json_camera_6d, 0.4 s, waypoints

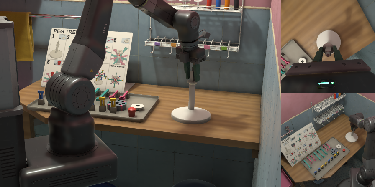R 202 -64 1623, 15 89 44, 66 24 -71, 34. Base. Camera 609, 1 -95 -31
{"arm": {"position": [0.202, -0.064, 1.623], "rotation": [0.736, -0.393, 0.551, 0.660, 0.240, -0.712], "gripper": 0.034}, "base": [0.000, 0.000, 0.000]}

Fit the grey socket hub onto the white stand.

{"arm": {"position": [0.196, -0.115, 1.602], "rotation": [0.737, -0.393, 0.551, 0.660, 0.240, -0.712], "gripper": 0.034}, "base": [0.000, 0.000, 0.000]}
